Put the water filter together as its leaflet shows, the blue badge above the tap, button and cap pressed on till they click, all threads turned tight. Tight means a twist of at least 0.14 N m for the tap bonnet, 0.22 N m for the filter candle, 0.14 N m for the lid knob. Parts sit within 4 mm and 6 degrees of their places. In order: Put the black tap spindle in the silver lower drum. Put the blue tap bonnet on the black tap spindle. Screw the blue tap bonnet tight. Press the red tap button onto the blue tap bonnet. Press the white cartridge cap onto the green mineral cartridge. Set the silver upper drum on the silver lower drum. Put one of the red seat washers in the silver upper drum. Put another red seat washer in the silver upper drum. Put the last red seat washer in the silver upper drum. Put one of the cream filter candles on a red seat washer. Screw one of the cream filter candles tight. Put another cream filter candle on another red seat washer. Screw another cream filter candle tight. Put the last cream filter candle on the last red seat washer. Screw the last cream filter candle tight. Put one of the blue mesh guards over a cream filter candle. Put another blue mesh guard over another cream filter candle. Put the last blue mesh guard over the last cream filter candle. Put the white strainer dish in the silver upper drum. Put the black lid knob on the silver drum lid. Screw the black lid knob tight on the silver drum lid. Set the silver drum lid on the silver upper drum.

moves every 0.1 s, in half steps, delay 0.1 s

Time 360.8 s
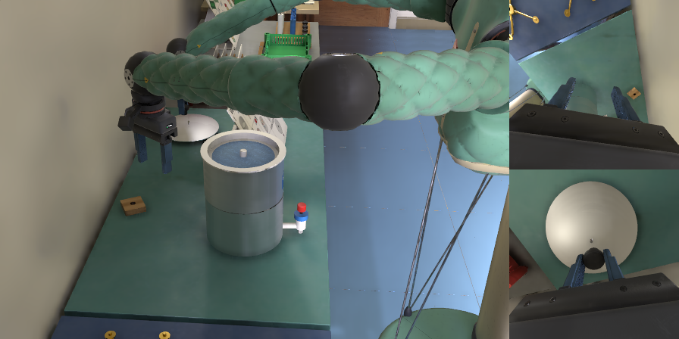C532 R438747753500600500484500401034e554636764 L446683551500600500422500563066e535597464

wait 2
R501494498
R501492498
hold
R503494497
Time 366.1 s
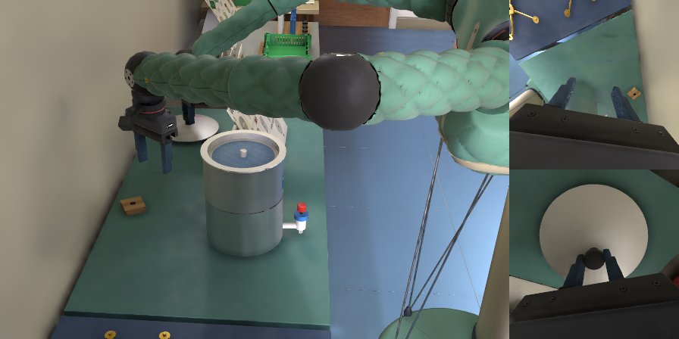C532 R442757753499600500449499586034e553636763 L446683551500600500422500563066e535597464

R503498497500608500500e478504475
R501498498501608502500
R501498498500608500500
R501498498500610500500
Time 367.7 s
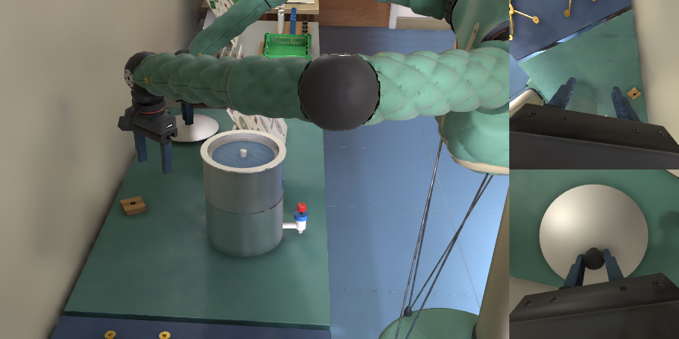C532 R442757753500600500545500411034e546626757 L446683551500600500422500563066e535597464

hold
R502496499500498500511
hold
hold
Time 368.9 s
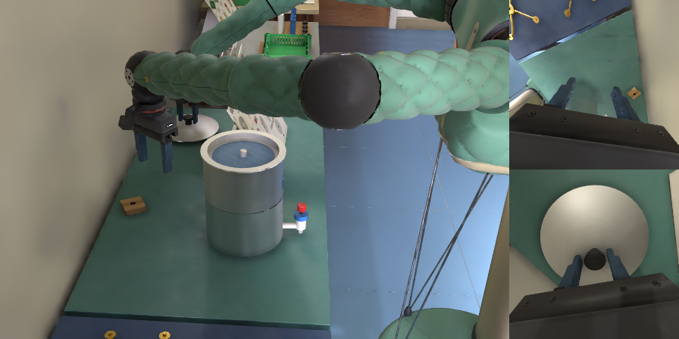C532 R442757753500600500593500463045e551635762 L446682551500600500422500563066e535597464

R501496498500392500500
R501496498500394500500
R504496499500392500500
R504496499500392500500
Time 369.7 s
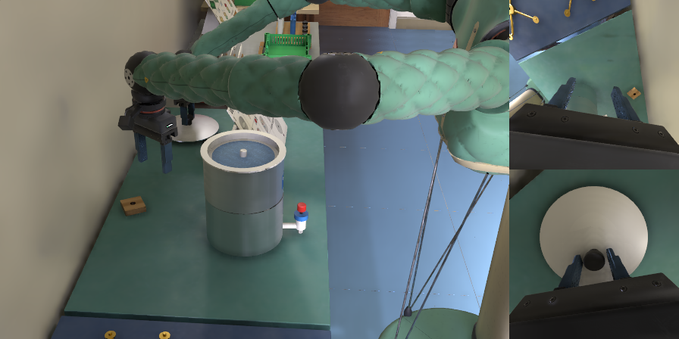C532 R442757753500600501524499597045e554639764 L446683551500600500422500563066e535597464

R502496499500394500500
R504496499500392500500e487518483
R503496497500390500500
R501494498500392500500
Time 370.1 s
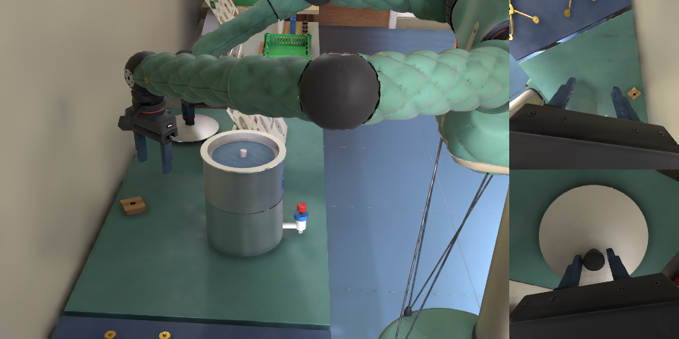C532 R442757753500600501455499589045e555641765 L446683551500600500422500563066e535597464

R504496499500392500500
R502496499500394500500
R501496498500394500500e486518481
R501496498500398500500
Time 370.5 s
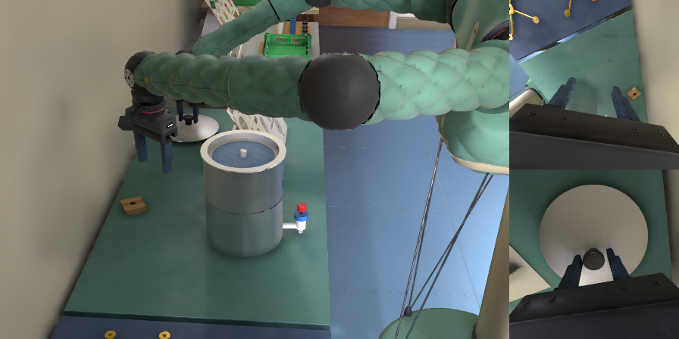C532 R442757753499600500405499530045e556643765 L446683551500600500422500563066e535597464

R502494499500438500500
R504496499500478500500
hold
R501496498500500500479
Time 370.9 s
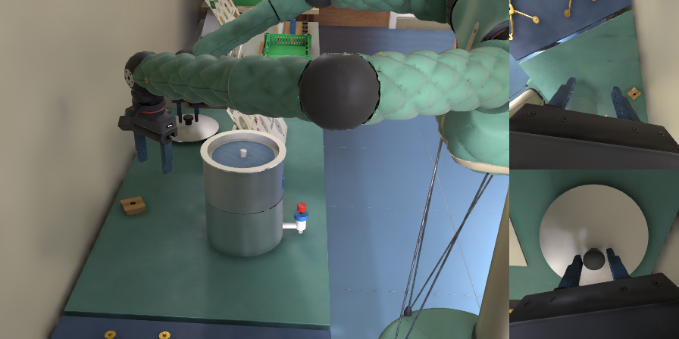C532 R442757753499600500402499482045e556643766 L446683551500600500422500563066e535597464

hold
hold
hold
hold
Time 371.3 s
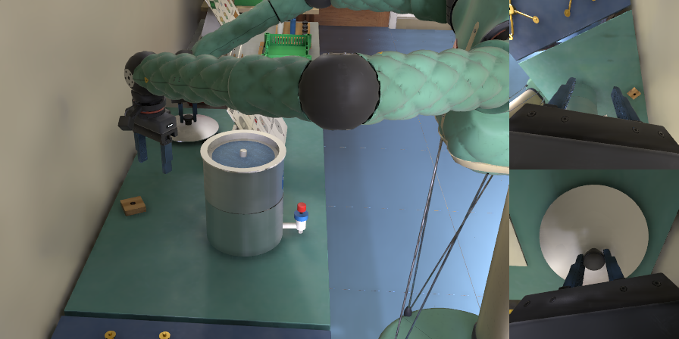C532 R442757753499600500402499482034e556643766 L446683551500600500422500563066e535597464

hold
R502496499500508500500
R502496499500546500500
R504498499500586500500
R504498499500606500500e477506478
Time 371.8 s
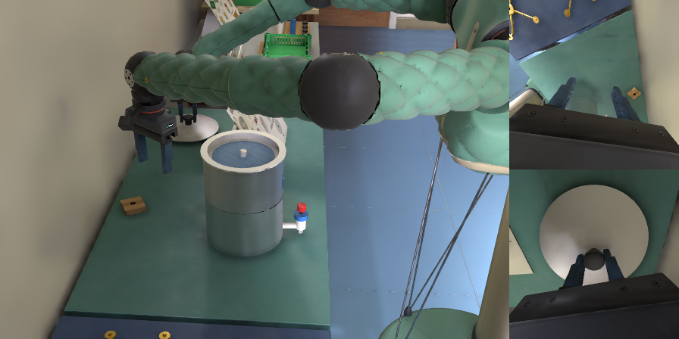C532 R442757753499600500400499495034e556643765 L446683551500600500422500563066e535597464

R502498499500610500500
R501498498502608499500
R502498499502608499500
R502498499500610500500
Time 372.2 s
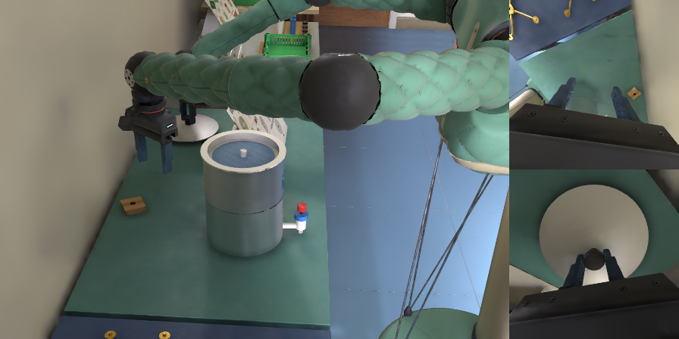C532 R442757753500600500435500576034e555642765 L446683551500600500422500563066e535597464

R502498499501608502500e479506479
R502498499501610502500
R502498499500610500500
R502498499500610500500
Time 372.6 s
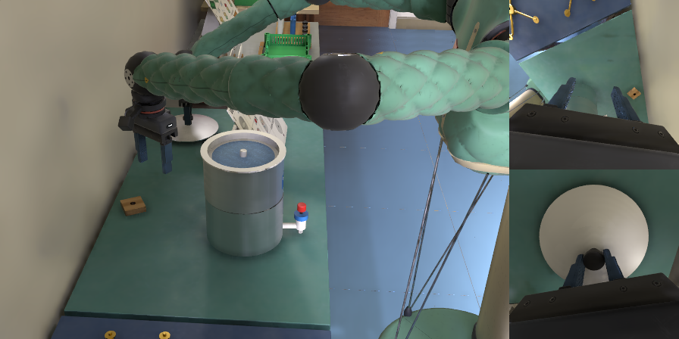C532 R442757753499600500510500599034e554640764 L446683551500600500422500563066e535597464

R502498499500610500500e478508477
R502498501500610500500
R502498501500608500500
R504498499502608499500
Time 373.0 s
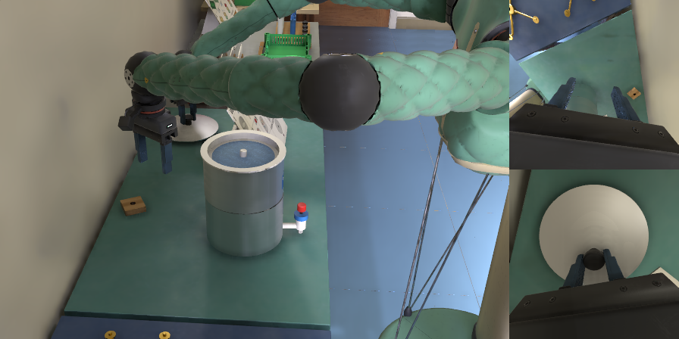C532 R442757753500600500574500568034e553639764 L446683551500600500422500563066e535597464

R504498499502608499500e478506475
R504498499500612500500
R504498499500610500500
R504498499500610500500
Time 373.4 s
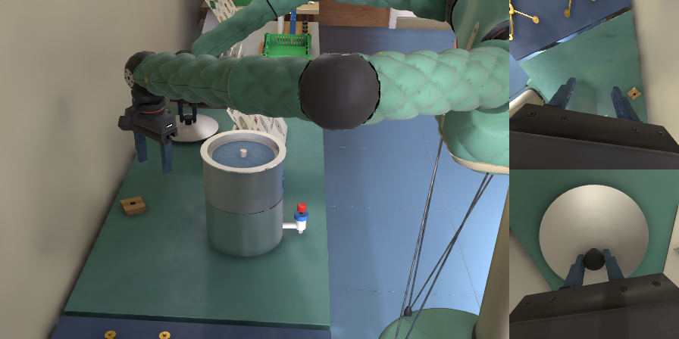C532 R442757753500600500598500482034e552637763 L446683551500600500422500563066e535597464

R504498499500610500500e474506475
R504498499500608500500
R504496499500602500500
R504496499500564500500
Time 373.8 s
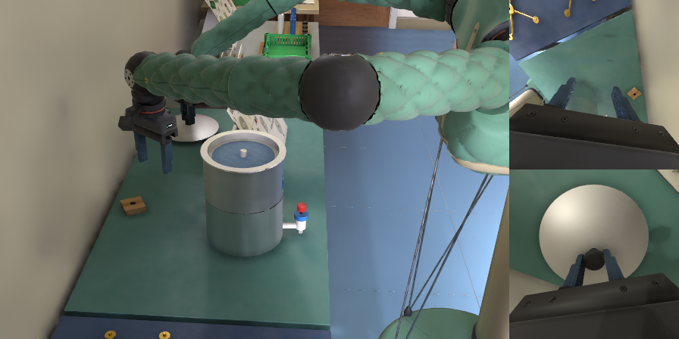C532 R442757753500600500563500422034e551634762 L446683551500600500422500563066e535597464

R502496499500524500500
hold
hold
R502496499500500500511
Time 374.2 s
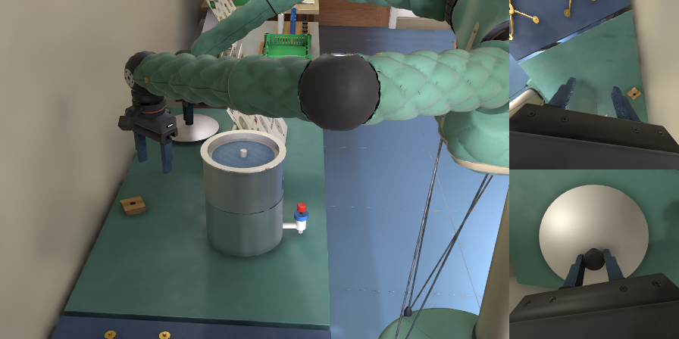C532 R442757753500600500538500408034e551634762 L446683551500600500422500563066e535597464

hold
hold
hold
R503494497500492500500
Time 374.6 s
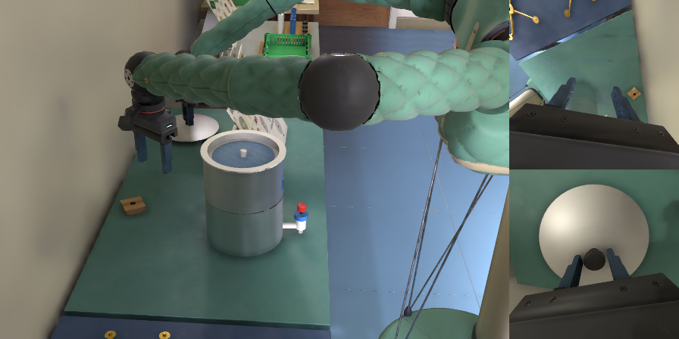C532 R442757753500600500538500408045e551634762 L446683551500600500422500563066e535597464

R503494497502454499500
R502496499502414499500
R502496499500396500500
R502496499500388500500
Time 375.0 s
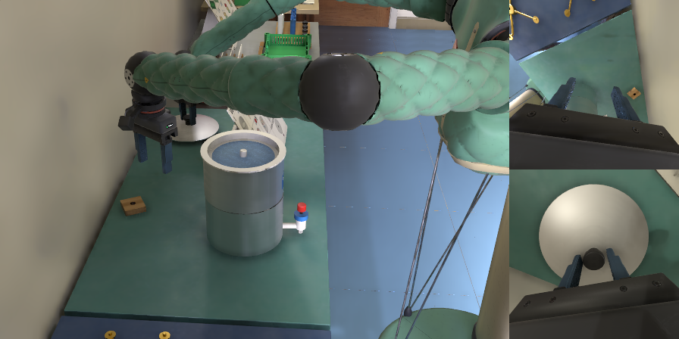C532 R442757753500600500565500424045e551635762 L446683551500600500422500563066e535597464

R504496499500390500500e487520483
R504496499500392500500
R501494498500392500500
R501496498500390500500
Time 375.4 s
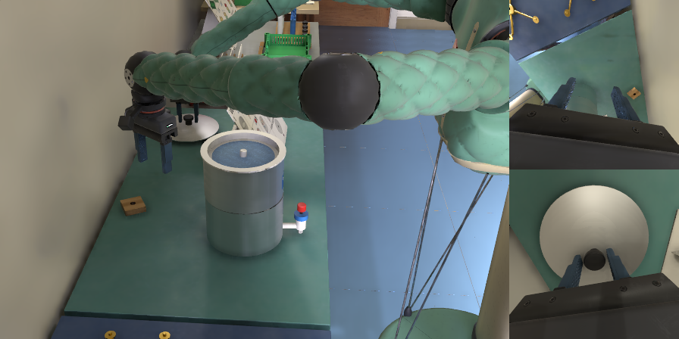C532 R442757753500600500600500507045e552636763 L446683551500600500422500563066e535597464

R501494498500392500500
R502496499500392500500
R504498499500390500500
R502496499501390502500e487520485
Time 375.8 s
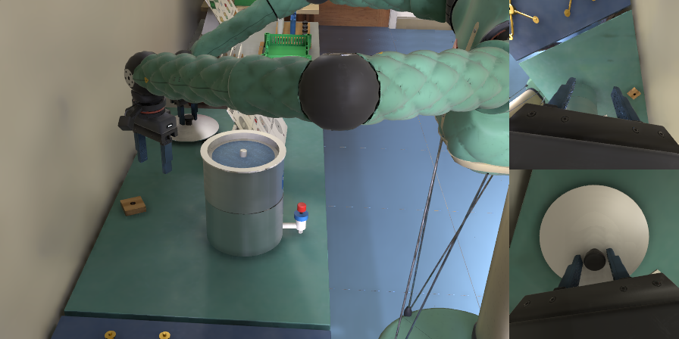C532 R442757753500600501570499571045e554639764 L446683551500600500422500563066e535597464

R502494499501388502500
R501494498500392500500
R504496499500394500500
R502496499500392500500
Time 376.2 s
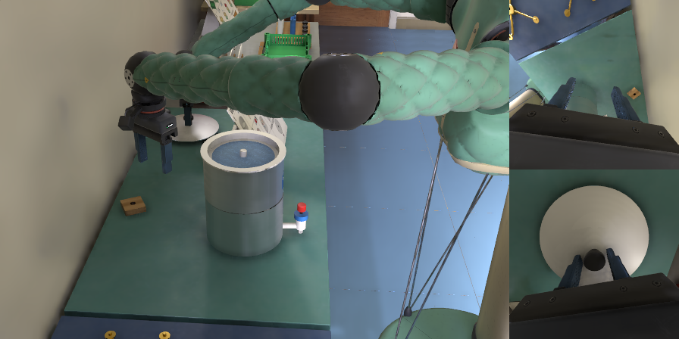C532 R442757753499600500486500599045e555640765 L446683551500600500422500563066e535597464

R502496499500392500500e482520481
R501496496500390500500
R501494498500390500500
R504496499500390500500
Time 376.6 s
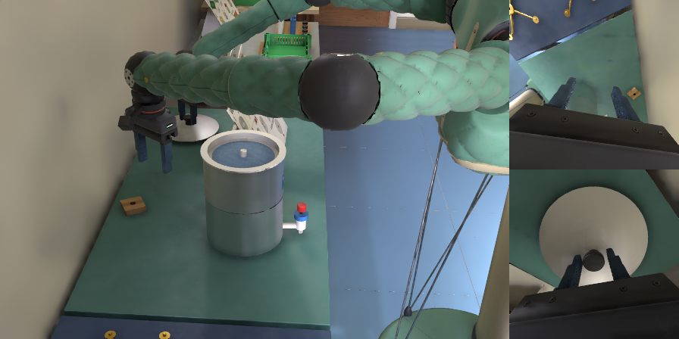C532 R442757753499600500418499557045e555642765 L446683551500600500422500563066e535597464

R504494499500392500500
R503496497502400499500e483518480
R501496498502436499500
R501496498500474500500
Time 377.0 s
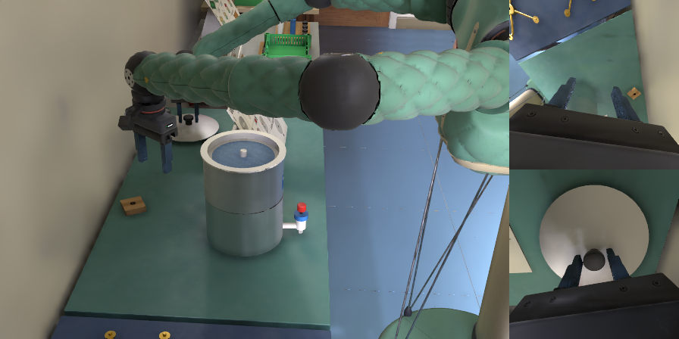C532 R442757753499600500400499493045e556643766 L446682551500600500422500563066e535597464

R502496499
R502496499500500500479
hold
hold
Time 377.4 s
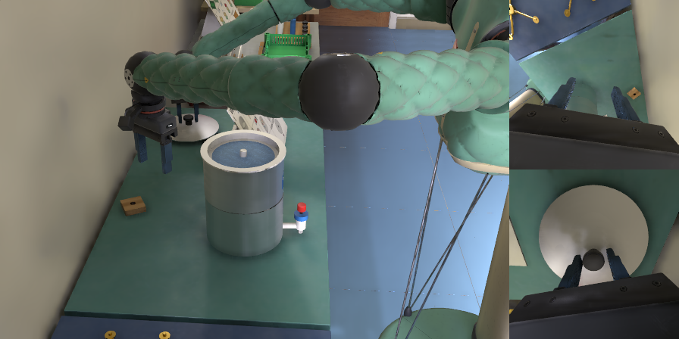C532 R442757753500600500402500481041e556643765 L446683551500600500422500563066e535597464

hold
R503494497500508500500
R503496497500546500500
R502496499501588502500e482508481
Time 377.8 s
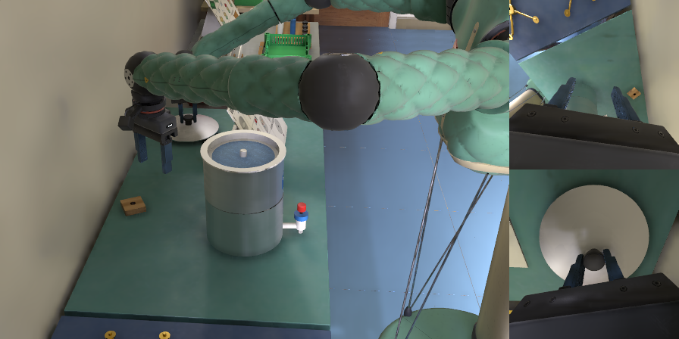C532 R442757753500600500401500483034e556643765 L446683551500600500422500563066e535597464

R502498499501604502500
R502498499500608500500
R501498498501610502500e479510479
R501498498501610502500
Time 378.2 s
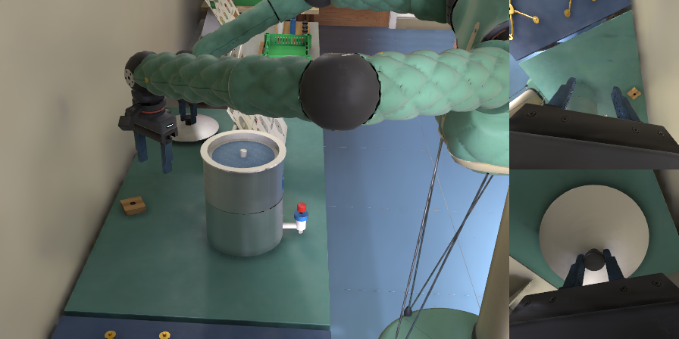C532 R442757753500600500420500561034e556643765 L446682551500600500422500563066e535597464

R501498498500610500500
R502498499500610500500e478506477
R502498499501610502500
R502498499502608499500
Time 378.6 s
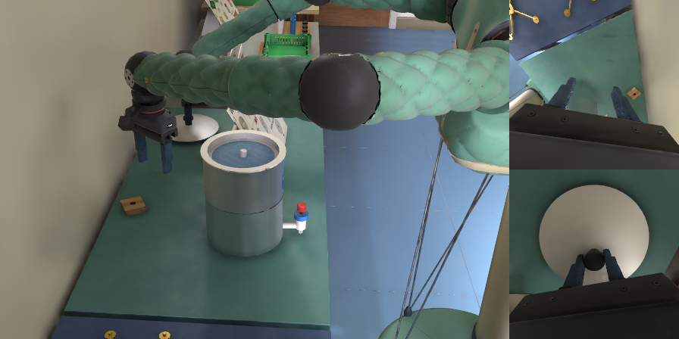C532 R442758753499600500490500599034e555641764 L446683551500600500422500563066e535597464

R504498499500612500500
R504498499501610502500
R504498499502610499500e478504475
R502498499500608500500
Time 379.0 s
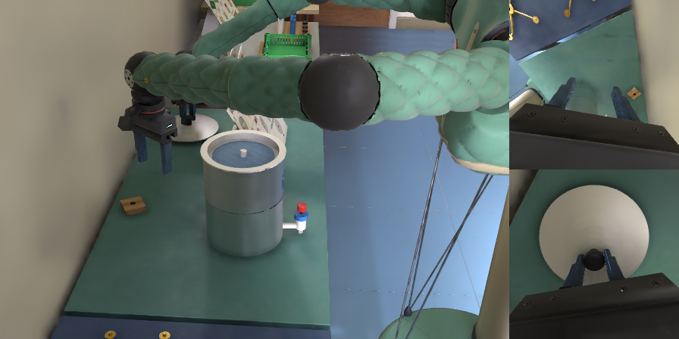C532 R442758753499600500566500575034e554640764 L446683551500600500422500563066e535597464

R502498499500608500500
R504498501500608500500
R504498499500610500500
R504498499500610500500e476508476
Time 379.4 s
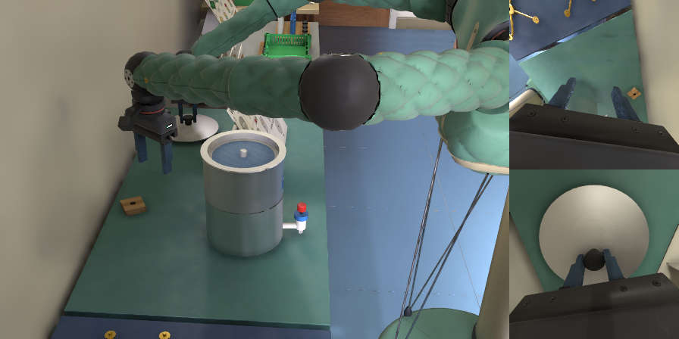C532 R442758753500600500600500503034e553638763 L446683551500600500422500563066e535597464

R504498499500610500500
R504498499500608500500
R504496499500608500500
R504496499500600500500e478502475
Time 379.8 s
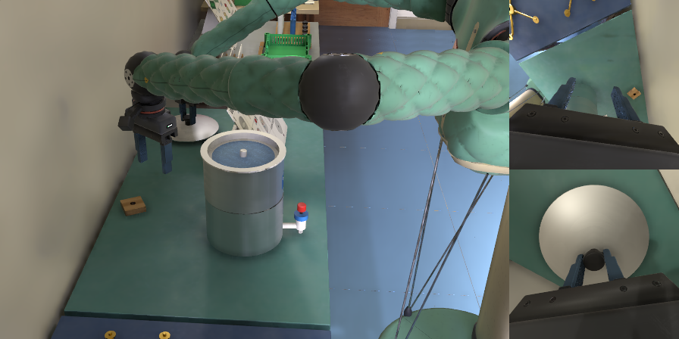C532 R442758753500600500577500436034e552636762 L446683551500600500422500563066e535597464

R502496499500564500500
hold
R502496499500504500500
hold
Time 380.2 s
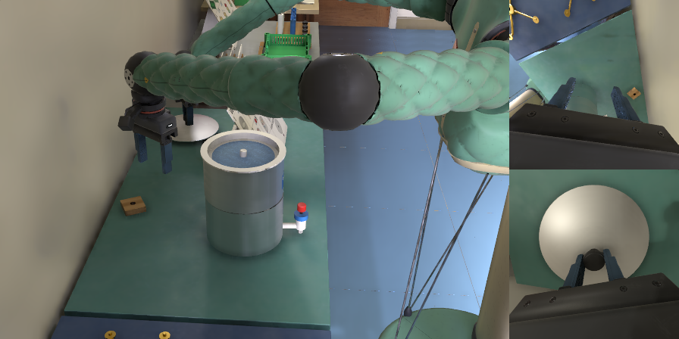C532 R442758753500600500538500408034e551634761 L446683551500600500422500563066e535597464

R504496499500500500511
hold
hold
hold
R502494499500492500500
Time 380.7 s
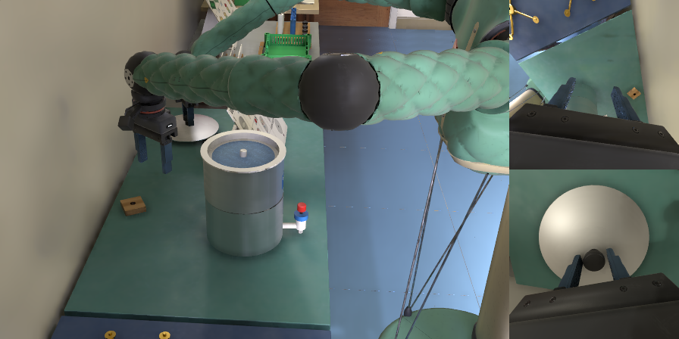C532 R442758753500600500538500408045e551634762 L446683551500600500422500563066e535597464

R502494499500454500500
R502496499500414500500
R501496498500394500500
R502494499501390502500
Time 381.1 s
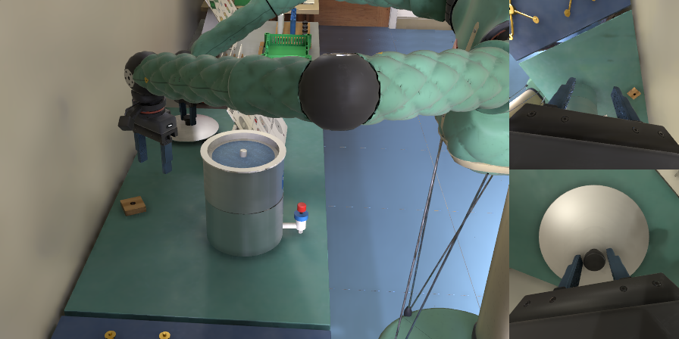C532 R442758753500600500573500432045e551635762 L446683551500600500422500563066e535597464

R504496499501390502500
R504496499502392499500
R501494498502390499500e482524481
R501496498500392500500
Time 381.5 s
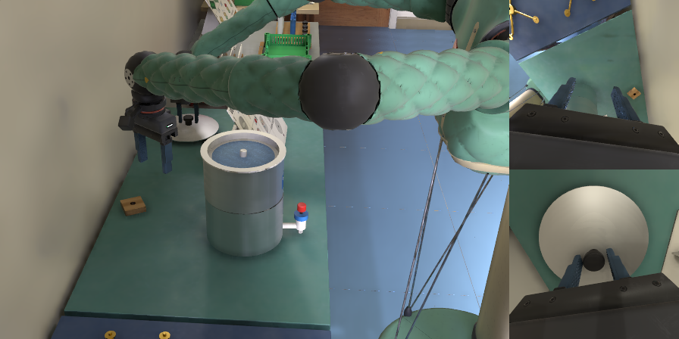C532 R442758753500600500600500497045e553638763 L446682551500600500422500563066e535597464

R501496498500390500500
R502496499500392500500
R502496499500392500500e488518483
R502496499500392500500
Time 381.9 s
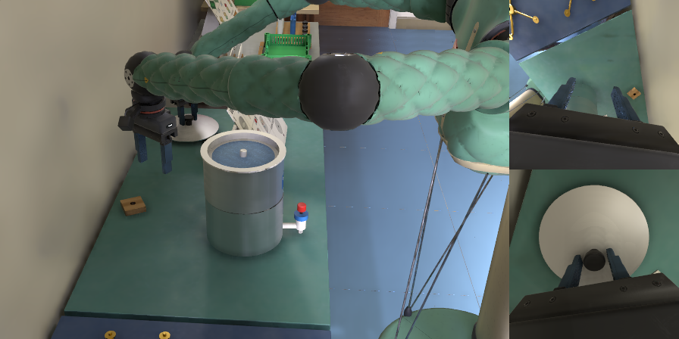C532 R442758753500600500563500578045e554639764 L446683551500600500422500563066e535597464

R501494498500390500500
R504496499500388500500
R502494499500392500500
R502496499500392500500e488518483
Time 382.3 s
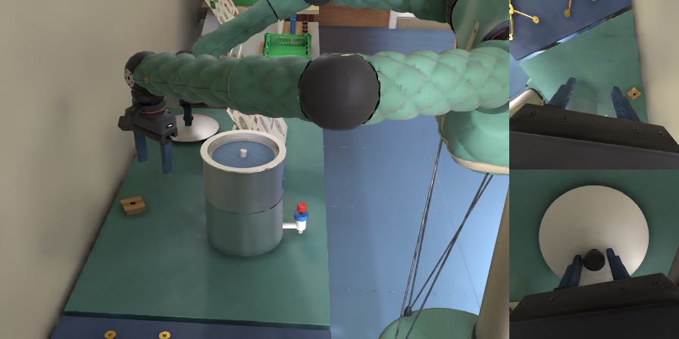C532 R442758753500600500496500600045e555641764 L446683551500600500422500563066e535597464

R501496498500390500500
R501494498500392500500
R504496499500392500500
R504496499500390500500
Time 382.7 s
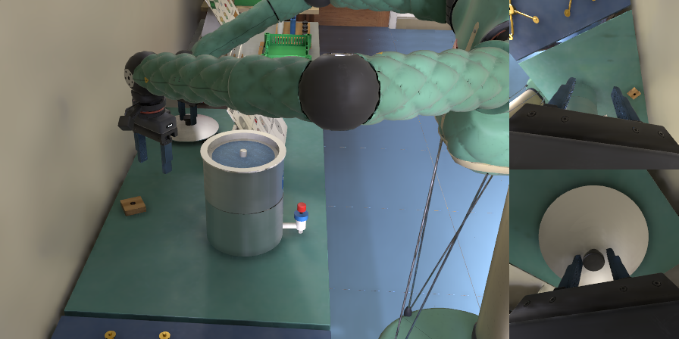C532 R442758753500600500418499557045e555642765 L446683551500600500422500563066e535597464

R501496498500392500500e483516480
R501496498500396500500
R501494498500436500500
hold
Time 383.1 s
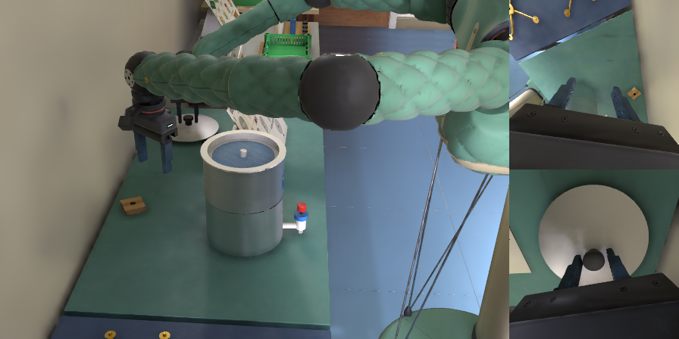C532 R442758753499600500401499486045e556643765 L446683551500600500422500563066e535597464

R504496499500496500500
R504496499500500500479
R501496498
hold
hold
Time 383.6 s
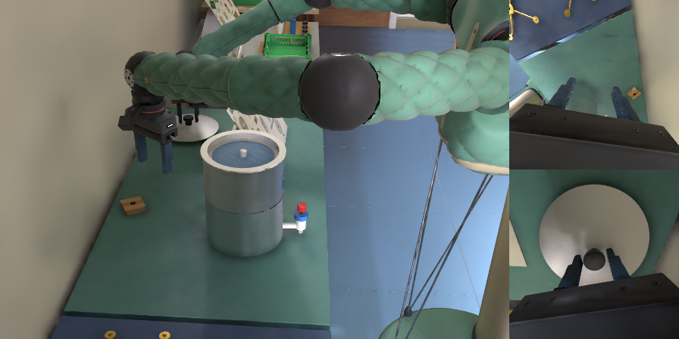C532 R442758753500600500402500482043e556643765 L446683551500600500422500563066e535597464

hold
hold
R504496499500508500500
R502496499500544500500
R502498499501582502500
